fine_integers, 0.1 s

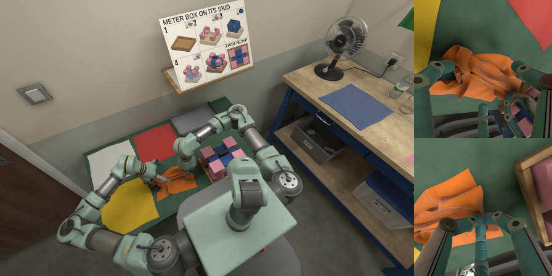R 409 -1 45, 0 0 -100, -86 -50 -1, 0, tips 0 -7 145, 8 4 145, -7 0 144. L 449 140 59, 0 -42 -91, 87 -45 21, 100, tips 0 58 147, 50 -28 147, -50 -29 147. Base. Camera -52 143 993, 51 -29 -81, -49 -87 0
40946,-116,4491,-27209,15608,-34,0,0,-734,14476,784,424,14512,-740,-33,14407,44927,14026,5894,23734,13842,-3037,9973,0,5777,14670,5029,-2848,14680,-5032,-2891,14680,0,0,0

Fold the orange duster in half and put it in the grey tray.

40941,-118,4496,-27206,15609,-33,2530,0,1417,13010,-2081,-1201,12033,2096,-1158,12089,44928,14025,5550,23735,13861,-3030,10008,0,5795,14668,5066,-2858,14678,-5060,-2920,14678,0,6,2
